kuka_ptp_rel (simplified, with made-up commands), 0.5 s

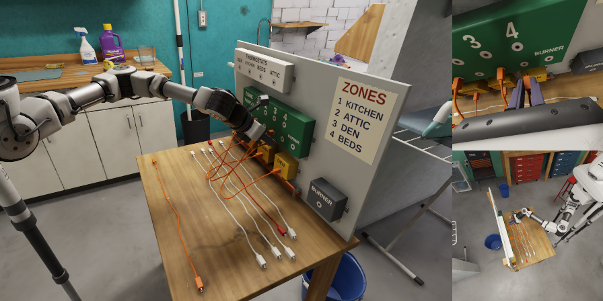R joints -47 93 92 106 133 66 -71, 895 -48 206, 75 2 -66, 2 -100 -1, 13. Torso joints 607. Base. Camera 494 -615 585, 34 78 -52, 91 -40 0

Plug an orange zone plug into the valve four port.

PTP_REL {A1 0.89, A2 0.01, A3 -0.23, A4 -2.23, A5 -0.63, A6 -0.71, A7 1.27}
GRIP(0.0)
